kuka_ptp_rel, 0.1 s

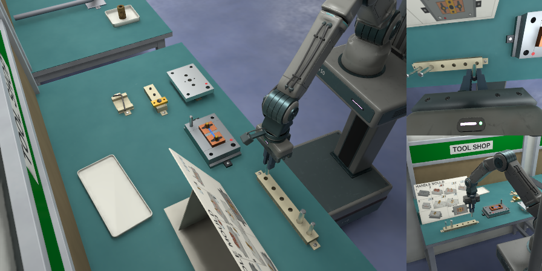R joints -25 44 -2 90 3 45 18, 580 228 114, 0 1 -100, 6 -100 -1, 11. Torso joints 557. Base. Camera 1003 726 943, -26 -61 -75, -91 41 -1

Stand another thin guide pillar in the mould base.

PTP_REL {A1 2.37, A2 -0.59, A3 0.06, A4 1.16, A5 -0.04, A6 -0.56, A7 -2.33}
GRIP(0.0)
